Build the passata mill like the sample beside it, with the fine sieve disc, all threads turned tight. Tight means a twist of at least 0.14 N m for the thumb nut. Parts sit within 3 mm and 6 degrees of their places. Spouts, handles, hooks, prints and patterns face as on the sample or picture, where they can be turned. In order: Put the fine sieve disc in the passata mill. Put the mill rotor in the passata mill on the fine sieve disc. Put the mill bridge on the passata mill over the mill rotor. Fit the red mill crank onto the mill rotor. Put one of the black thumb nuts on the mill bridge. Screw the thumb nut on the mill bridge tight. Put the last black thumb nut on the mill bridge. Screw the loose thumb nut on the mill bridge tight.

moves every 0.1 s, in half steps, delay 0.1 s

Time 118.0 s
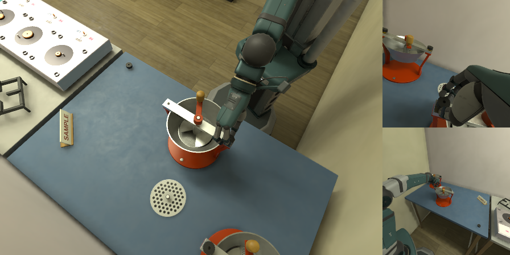C564 R531637307515593468426489433016t507532622i523561625m503564625e580579425

Rt504509498i498494498m501496499
Rt499499500i499501500m500502501
Rt499497500i499503500m500504501
Rt499496499i499505500m500506500
Rt504494501i499508500m500506500
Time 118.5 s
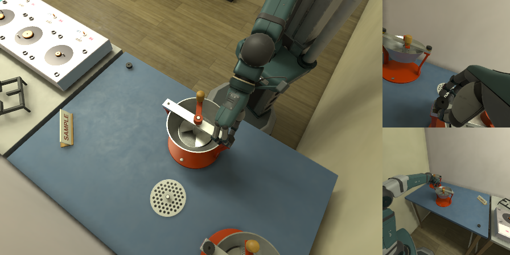C564 R530637308515593468426489434022t506528623i523564625m503566626e580579425

Rt508494501i499506500m501504499
Rt508497502i499503500m501502500
hold
hold
R499472502t501499500i500502500m500502500
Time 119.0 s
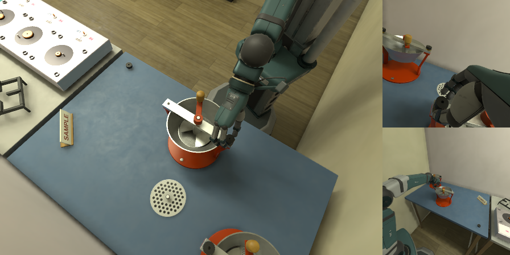C564 R530638307515593467426489434033t514522624i521570625m504571625e580579424

R494446506503502499500
R476436528506504499500
R456442548507508500500
R440454567510512499500
R431466575511514497500
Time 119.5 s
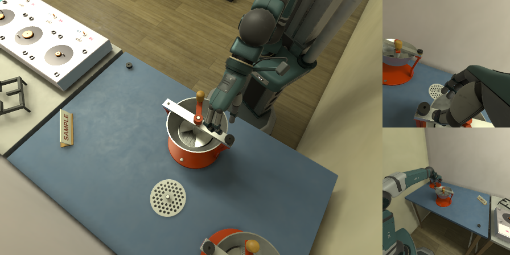C564 R524625314514594470423492437036t515521624i521572625m504572625e580579427

R426478579513516498500
R424488582513516498500
R421496583510516499500
R421504583510516499500
R421514583509514501500
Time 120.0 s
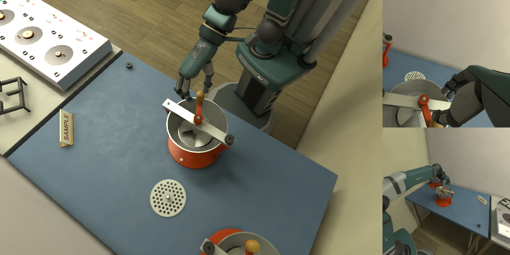C564 R505621335512597478414499448036t515521624i521572625m504572625e579578432

R424520582509514501500
R424528582509514501500
R424534582508512502500
R425540581508512502500
R428542580507512504500
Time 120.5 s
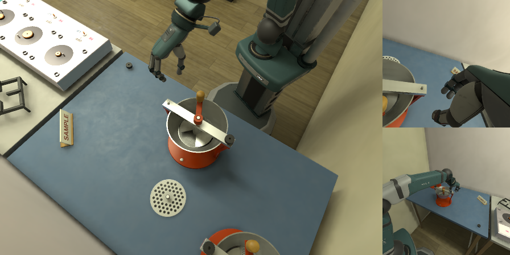C564 R486628356509598484409502459036t515521624i521572625m504572625e576578434

R429544578507510504500
R429546578507510504500
R430548577508510502500
R431550578508510502500
R432552576507508504500
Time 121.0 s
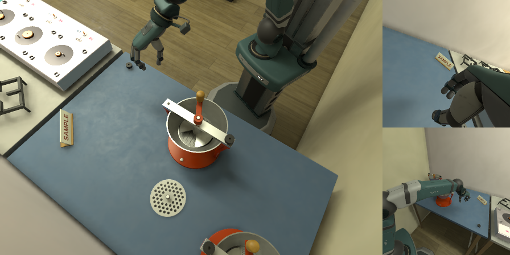C564 R468640375505599489405502468036t515521624i521572625m504572625e570579434

R432552576507508504500
R432552576507508504500
R432554576507508504500
R435556575507508504500
R437558572508506502500
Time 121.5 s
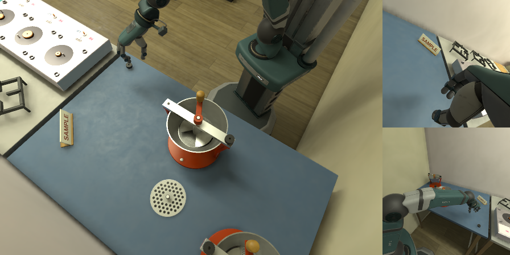C564 R450654394502600495403501476036t515521624i521572625m504572625e560582434

R440564567506506501500
R446570561505504503500
R465570542503502502500
R484560523502502501500
R494536510
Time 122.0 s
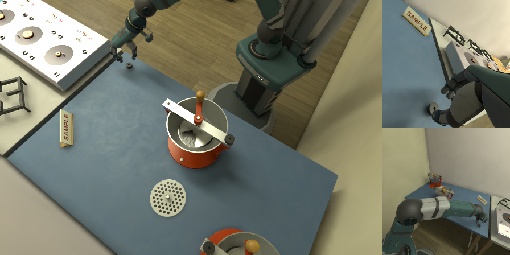C564 R437671408501600500402501480036t515521624i521572625m504572625e547588435

hold
hold
R500500500
R500502500
R500518500
R500532500
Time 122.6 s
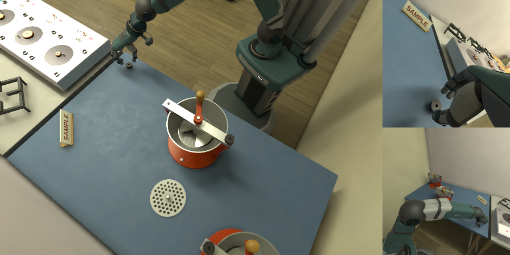C564 R437674409500600500402500480036t515521624i521572625m504572625e545590435

R498534499
R500526500
R501514498
hold
R500500500
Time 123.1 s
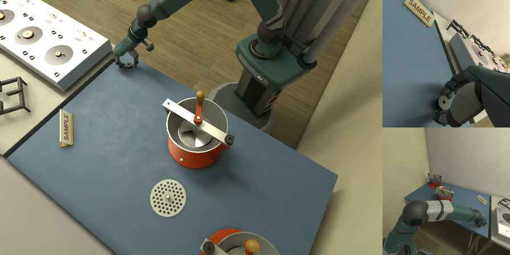C564 R437681409500600500402500480036t515521624i521572625m504572625e543591435

hold
Rt500505500i500496500m500495500
hold
Rt500505500m500495500
Rt500504500i500496500m500495500
Rt500504500m500495500
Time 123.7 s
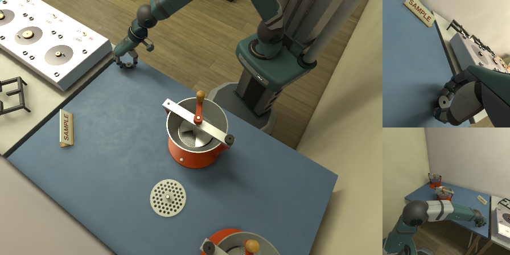C564 R437681409500600500402500480027t515526624i521568625m504567625e543591435

Rt500504500i500496500m500495500
Rt500499500i500496500m500499500
hold
Ri500496501
Ri500498500
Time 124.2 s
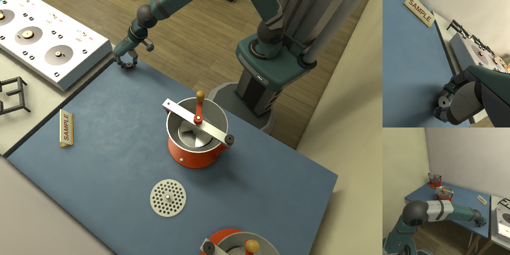C564 R437681409500600500402500480022t515526625i521563625m504564626e543591435

Rt501507499i499498499m500497499
Rt501513497i499496497m500496498
Rt501509498i500498499m500497499
Rt500508498i500496499
Rt500509498i500494499m501496499
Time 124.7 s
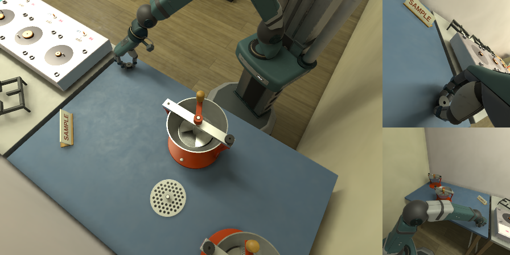C564 R437681409500600500402500480020t516529624i521563625m504564625e543591435

Ri499493498
Rt500510497m501495498
R500496500t501511497i499493498
R501474498i500493498
R503450495500498500500t501512497
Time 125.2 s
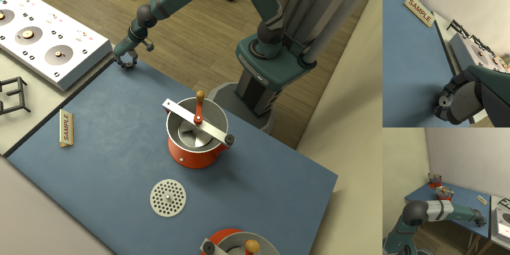C564 R437680409500600500402500480019t515529624i521562625m504563625e543591435

R516430477500494500500
R530424455500490500500m500495498
R544428436500486500500t501513497
R549436427500484500500i499492498
R553442422500484500500t501514496i499492497m500494498
